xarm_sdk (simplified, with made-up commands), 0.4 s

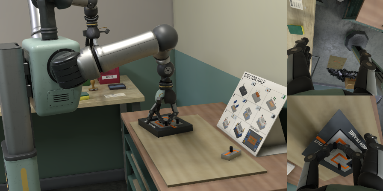R 518 -28 61, -3 2 -100, -76 65 3, 5, tips 0 -13 144, 23 79 145, 0 11 146, -23 83 143. L 375 552 309, 0 0 -100, 0 -100 0, 126, tips 0 76 145, 23 -74 147, 0 -74 147, -23 -74 147. Base. Camera -217 -1640 616, 36 90 -24, 92 -38 -6
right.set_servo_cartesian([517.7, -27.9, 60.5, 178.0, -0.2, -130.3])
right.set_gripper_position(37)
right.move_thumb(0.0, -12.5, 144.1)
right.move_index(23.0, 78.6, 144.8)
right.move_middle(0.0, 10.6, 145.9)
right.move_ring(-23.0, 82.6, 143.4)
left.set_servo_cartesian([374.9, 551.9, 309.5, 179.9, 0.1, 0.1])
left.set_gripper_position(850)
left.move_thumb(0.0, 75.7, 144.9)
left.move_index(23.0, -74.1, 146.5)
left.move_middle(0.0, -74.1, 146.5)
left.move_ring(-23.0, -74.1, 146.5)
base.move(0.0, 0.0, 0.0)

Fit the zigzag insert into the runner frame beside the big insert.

right.set_servo_cartesian([517.2, -27.7, 58.7, 177.9, -0.2, -130.2])
right.set_gripper_position(51)
right.move_thumb(0.0, -13.5, 144.1)
right.move_index(23.0, 78.9, 144.8)
right.move_middle(0.0, 11.8, 146.0)
right.move_ring(-23.0, 82.9, 143.3)
left.set_servo_cartesian([374.9, 552.0, 309.3, 179.9, 0.0, 0.1])
base.move(0.0, 0.1, 0.0)
